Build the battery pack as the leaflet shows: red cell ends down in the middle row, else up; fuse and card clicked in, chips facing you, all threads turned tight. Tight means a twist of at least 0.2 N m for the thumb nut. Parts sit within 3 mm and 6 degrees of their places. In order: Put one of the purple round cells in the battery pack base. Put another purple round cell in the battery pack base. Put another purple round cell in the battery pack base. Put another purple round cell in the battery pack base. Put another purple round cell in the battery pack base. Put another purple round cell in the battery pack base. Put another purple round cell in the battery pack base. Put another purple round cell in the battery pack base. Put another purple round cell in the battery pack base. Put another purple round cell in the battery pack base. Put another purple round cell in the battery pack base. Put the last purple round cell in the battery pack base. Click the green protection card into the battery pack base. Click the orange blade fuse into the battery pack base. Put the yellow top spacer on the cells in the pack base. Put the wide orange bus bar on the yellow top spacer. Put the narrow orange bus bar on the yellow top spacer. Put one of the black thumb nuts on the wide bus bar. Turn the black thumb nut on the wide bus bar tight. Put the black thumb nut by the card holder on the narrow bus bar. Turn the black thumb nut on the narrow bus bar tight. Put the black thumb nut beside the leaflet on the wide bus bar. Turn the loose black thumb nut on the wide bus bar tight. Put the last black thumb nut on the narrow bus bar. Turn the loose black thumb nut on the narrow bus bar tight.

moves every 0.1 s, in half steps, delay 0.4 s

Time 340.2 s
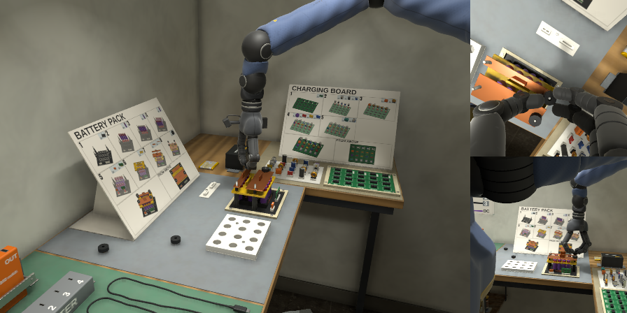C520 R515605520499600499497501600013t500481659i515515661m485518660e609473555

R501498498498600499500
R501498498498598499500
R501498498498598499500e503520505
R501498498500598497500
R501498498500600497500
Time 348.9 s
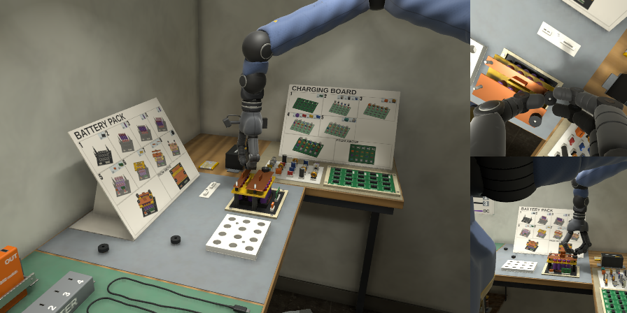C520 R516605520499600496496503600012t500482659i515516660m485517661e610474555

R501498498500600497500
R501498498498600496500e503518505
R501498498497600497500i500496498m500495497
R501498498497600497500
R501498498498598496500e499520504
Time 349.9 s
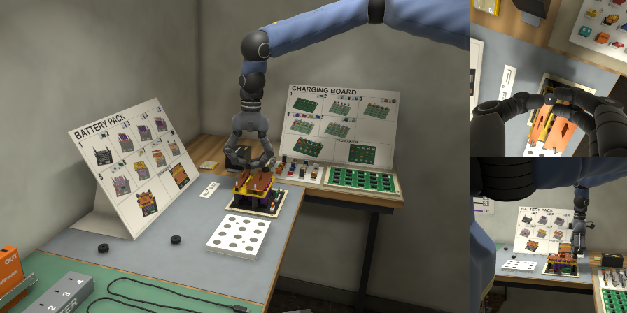C520 R515605521499600497598500478012t500482658i515516660m485517661e612484558

R503498497497600497500
R503498497497600497500e505514504
R503498497497600497500
R503498497498600496500
R503498497498598496500e500516503
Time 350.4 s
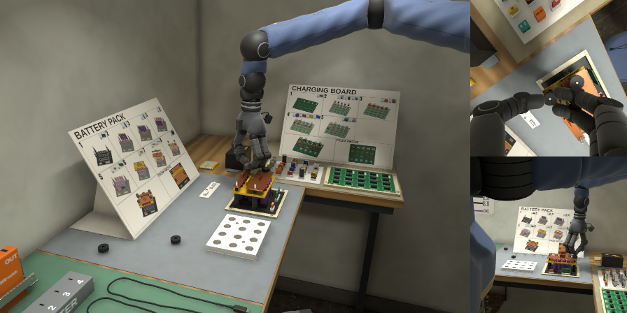C520 R515605521499600497541498409012t500482658i515516660m485517661e614488559

R501498496497598497500
R501498496497596497500e503514503
R501498496497596497500
R501498496498596496500
R501498496500594497500e497512500
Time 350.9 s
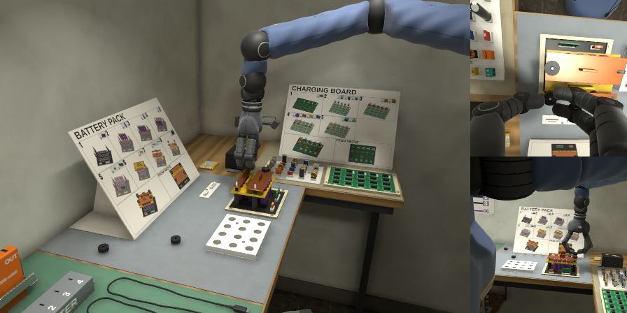C520 R516606521499600497453497412012t500482658i515516660m485517661e614491560

R501498496500594497500
R501498496497596497500
R501498496497596497500e503514503
R500498497498594499500e500504500
R500498497498584499500e495484496
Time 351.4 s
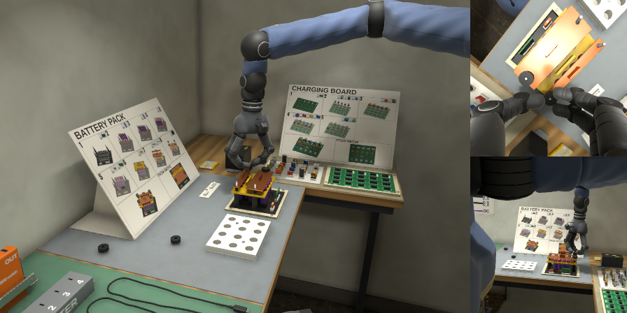C520 R516606520499600497402499481012t500482658i515516660m485517660e614494561

R500498497498570499500e494476495
R500498497498542499500
R501498498500516500500
hold
hold
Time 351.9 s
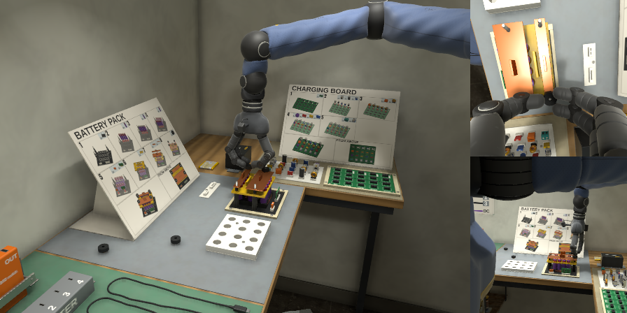C520 R516606520499600497419501559012t500482658i515516660m485517660e614492560

R501498498500492500500t500503499i500497499
R501498498500480500500t500501499i500499499m500498499
R501498498502462501500t500499500i500501500m500501500e498494499
R501496498502446501500t500498500i500503500m500503500
R501494498502426504500t500497500i500503500m500504500
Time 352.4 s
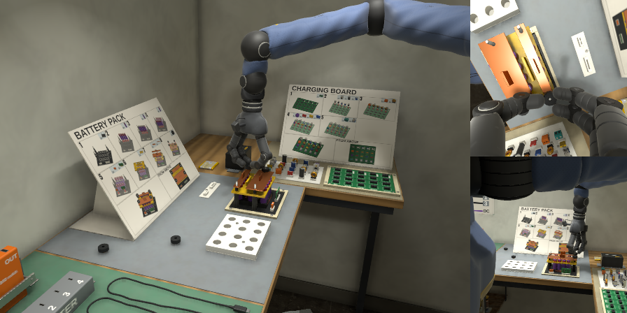C520 R516606520499600497427501569012t500482658i515516660m485517660e614492560

R501494498502412504500i500503500m500502500e503490500
R503494500503406503500m500501500
R501494498503406503500e497486497
R500496500502406504500
R500496500502402504500e495490496
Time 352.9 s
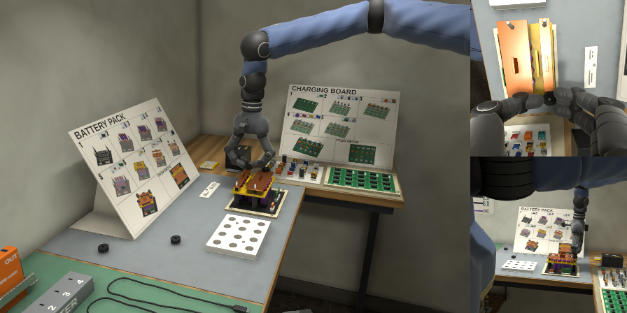C520 R516605520498600497404499527017t500480658i515519660m485520660e614489560

R501498498503400503500
R501496498503400503500e495486496
R498496499502402504500
R498496499502402504500
R500498497503402503500e491490495
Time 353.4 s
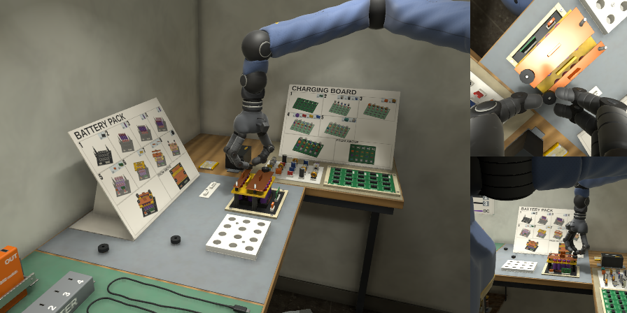C520 R516605521498600497419497442019t500479658i515520660m485520660e614485559

R500496497503400503500
R500496497502400504500e492484494
R500498497502402504500
R500496497502402504500
R501496496502400504500e492484494
